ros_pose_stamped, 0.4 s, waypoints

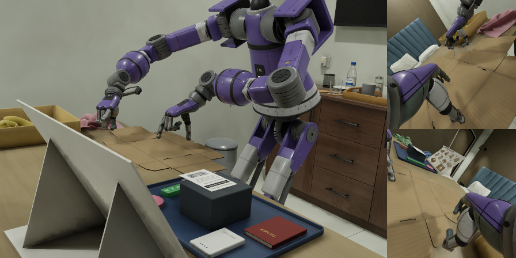R 603 -157 38, 17 20 -96, 69 68 26, 26, tips 16 18 107, 16 75 107, 6 44 74, -10 40 66. L 434 6 42, 9 -3 -100, -94 32 -10, 62, tips 15 5 124, 15 -100 125, 6 -44 74, -10 -40 66. Base. Camera 1156 1148 417, -56 -79 -25, -82 57 4
right_pose: {position: {x: 0.6028, y: -0.1569, z: 0.0378}, orientation: {x: 0.383, y: 0.914, z: 0.127, w: 0.038}}
right_gripper: {position: 0.0261}
right_thumb: {thumb_x: 0.0164, thumb_y: 0.0184, thumb_z: 0.1066}
right_index: {index_x: 0.0163, index_y: 0.0753, index_z: 0.1073}
right_middle: {middle_x: 0.0062, middle_y: 0.0438, middle_z: 0.0743}
right_ring: {ring_x: -0.0099, ring_y: 0.0401, ring_z: 0.0661}
left_pose: {position: {x: 0.4336, y: 0.0060, z: 0.0416}, orientation: {x: -0.580, y: 0.813, z: -0.037, w: 0.030}}
left_gripper: {position: 0.0621}
left_thumb: {thumb_x: 0.0154, thumb_y: 0.0055, thumb_z: 0.1243}
left_index: {index_x: 0.0149, index_y: -0.0997, index_z: 0.1253}
left_middle: {middle_x: 0.0061, middle_y: -0.0436, middle_z: 0.0742}
left_ring: {ring_x: -0.0100, ring_y: -0.0402, ring_z: 0.0663}
base: {forward: 0.0000, left: 0.0000, turn_left: 0.000}

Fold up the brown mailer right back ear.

right_pose: {position: {x: 0.6053, y: -0.1680, z: 0.0360}, orientation: {x: 0.250, y: 0.949, z: 0.187, w: 0.041}}
right_gripper: {position: 0.0263}
right_thumb: {thumb_x: 0.0163, thumb_y: 0.0182, thumb_z: 0.1066}
right_index: {index_x: 0.0162, index_y: 0.0753, index_z: 0.1073}
right_middle: {middle_x: 0.0069, middle_y: 0.0438, middle_z: 0.0744}
right_ring: {ring_x: -0.0099, ring_y: 0.0401, ring_z: 0.0667}
left_pose: {position: {x: 0.4335, y: 0.0063, z: 0.0411}, orientation: {x: -0.580, y: 0.813, z: -0.037, w: 0.030}}
left_gripper: {position: 0.0626}
left_thumb: {thumb_x: 0.0156, thumb_y: 0.0054, thumb_z: 0.1243}
left_index: {index_x: 0.0149, index_y: -0.1000, index_z: 0.1255}
left_middle: {middle_x: 0.0061, middle_y: -0.0434, middle_z: 0.0742}
left_ring: {ring_x: -0.0100, ring_y: -0.0403, ring_z: 0.0666}
base: {forward: 0.0002, left: 0.0000, turn_left: 0.000}
